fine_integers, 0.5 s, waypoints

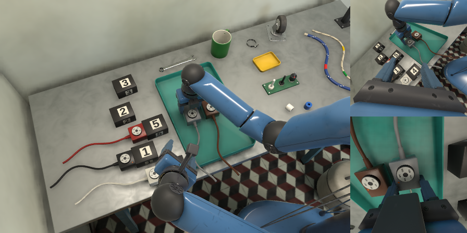R 296 -625 28, 0 -6 -100, 100 -9 0, 55. L 434 -382 252, -37 -64 -67, -54 74 -40, 68. Camera 555 -101 1033, -17 -44 -88, -93 37 0
29576,-62503,2841,22894,20933,-626,5468,43374,-38229,25242,5694,-23817,7903,6756

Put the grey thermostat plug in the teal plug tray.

29592,-62522,2901,22903,20933,-611,6968,43382,-38215,25245,5695,-23816,7904,6756
